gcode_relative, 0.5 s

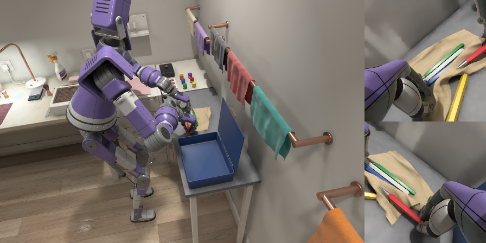R 385 -51 749, 0 0 -100, 100 7 0, 6, tips 16 35 125, 22 57 126, 4 55 125, -12 51 121. L 386 148 735, 0 0 -100, -99 13 0, 11, tips 15 -34 124, 22 -60 125, 4 -61 125, -13 -60 122. Base. Camera 232 -1137 1757, 8 75 -65, 99 -16 -6

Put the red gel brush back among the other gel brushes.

T1 G91 G1 X-3.5 Y-15.4 Z-2.2 A0.0 B-0.1 C-0.8 S0.0
T2 G91 G1 X0.0 Y0.0 Z0.0 A0.0 B0.0 C0.0 S4.6
T2 M100 (thumb) 0.1 -5.7 -1.9
T2 M100 (index) -1.0 5.3 -1.9
T2 M100 (middle) 0.0 1.5 -0.4
T2 M100 (ring) 0.0 6.5 0.0
